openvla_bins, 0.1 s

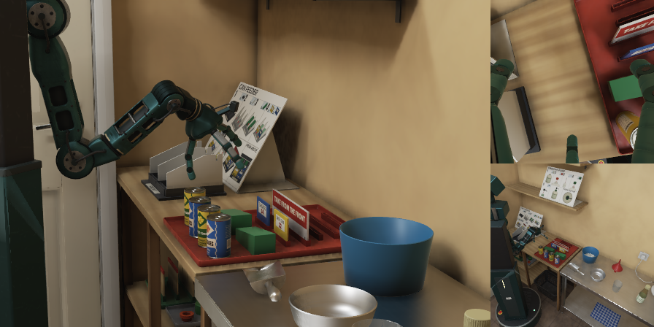R -56 -6 2097, 44 83 35, -41 53 -74, 148, tips 0 -90 149, 78 45 149, -78 45 149. Base. Camera 587, 1 -98 -22

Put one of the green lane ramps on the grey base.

133 132 118 133 142 131 255 128 128 128 128 128 128 128 128 128 128 128 128
